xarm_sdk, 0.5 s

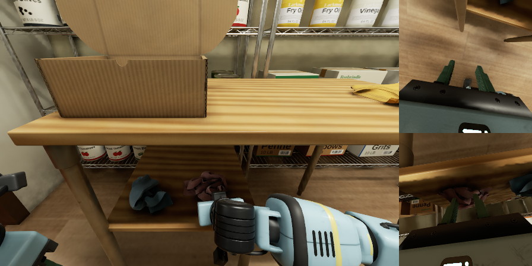R 652 -43 506, 72 9 -69, -13 99 0, 36. L 439 245 616, 19 0 -98, 2 -100 0, 50. Base. Head 0 28. Camera 336 0 923, 88 0 -47, 0 -100 0
right.set_servo_cartesian([652.1, -42.8, 505.8, -179.7, 46.2, -172.2])
right.set_gripper_position(279)
left.set_servo_cartesian([439.0, 245.4, 615.9, 179.8, -10.7, 1.0])
left.set_gripper_position(384)
base.move(0.0, 0.0, 0.0)
head.move(0.1, 28.1)

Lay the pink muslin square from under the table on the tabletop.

right.set_servo_cartesian([685.6, 4.4, 503.7, -180.0, 43.5, -176.9])
left.set_servo_cartesian([439.0, 245.2, 616.1, 179.7, -10.7, 1.0])
